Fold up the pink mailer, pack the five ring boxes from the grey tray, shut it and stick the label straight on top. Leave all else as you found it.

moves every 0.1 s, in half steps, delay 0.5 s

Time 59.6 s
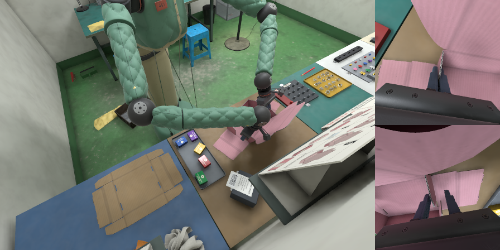C555 R557720380489599513434502425035e438637367 L601718416526589462423496437002e608639556

R503496506
hold
hold
hold
hold
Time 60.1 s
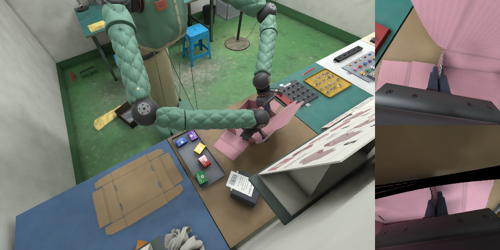C555 R559723383489599513435502424002e441639369 L601718416526589462423496437002e608639556

hold
R498496504 L496496502
hold
R498496502500500498500
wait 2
L498498500500500500520
hold
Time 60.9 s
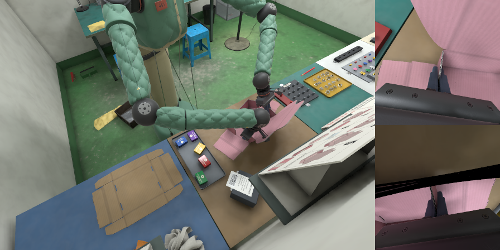C555 R559723383488599512434502425002e441639369 L601718416527589462423496436002e608639556

hold
hold
R498498502498500496500 L496492504
R496502502491500489500 L489474513
R494506505482500480500 L482452522
R494508505478500476500e471506495 L475434530
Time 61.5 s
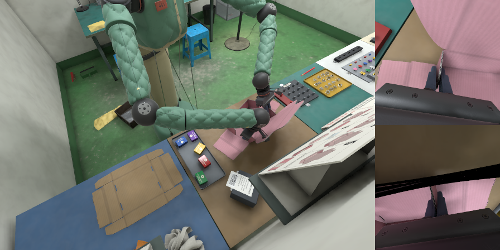C555 R559723383489599513434502425002e440639369 L601718416527588462423496436019e608639556

R497508506476500474500e472506497 L475424534500502502478
R496506504480500476500e474508498 L500440540503502514500
R498506504486500477500 L530456547505502530500
R498504502496502482500 L552468560508502541500
R498502502505500486500 L558462567509504549500e518458563
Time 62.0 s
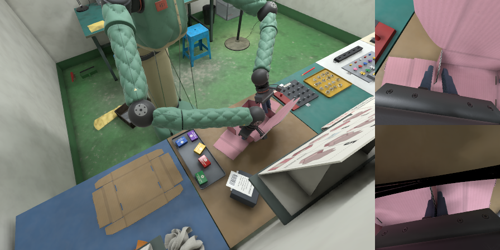C555 R559724383498600505435502424002e437640368 L598711418527588462423496437022e609637559

R498498500509500487500 L560460569507506552500e513462559
R498498498513500487500 L560460569505506554500
R496498500515500485500 L556480567497506555500
R496498500513500485500 L554504565487504553500
R498498500507500489500 L547538556476504548500
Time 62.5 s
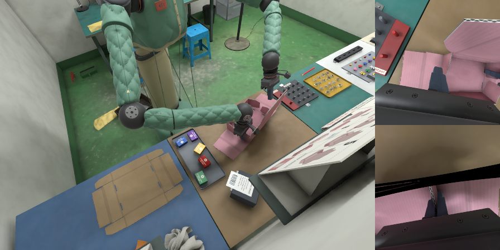C555 R559727384516598494435506424002e426641366 L604698432502594466425479438000e615626575

R498498500 L540564547470502543500
R500498500502500498500 L527582528467500537500
R500498500 L511582511469500531500
R498498500 L480564480480500518500e473566466
L456540456e488540451
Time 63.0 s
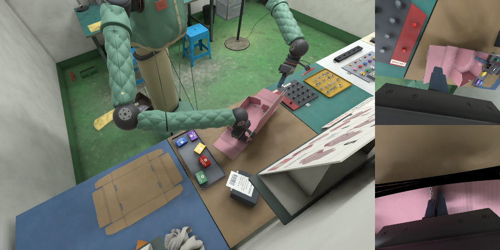C555 R559726383526596504436520426002e419643366 L619697449458582461440443444000e613627593

L443516445
L452502456
L474496476
L489496493
hold
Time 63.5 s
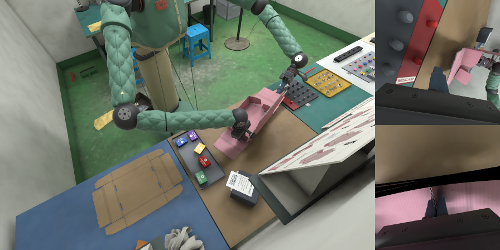C555 R559726383527596504436521426002e419643366 L619715448442561446455421459000e606643593

hold
hold
hold
hold
R498498498
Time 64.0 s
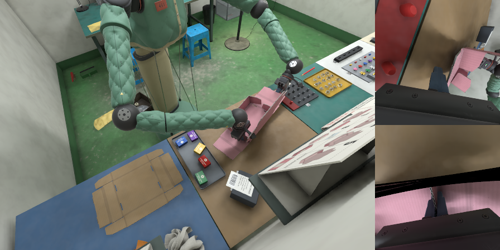C555 R559726383527596505436521426002e419643366 L613716442443561446454421459000e605645590

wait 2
R498498500
hold
R498498500494502503500
R498498502487502511500
R500496504482500518500
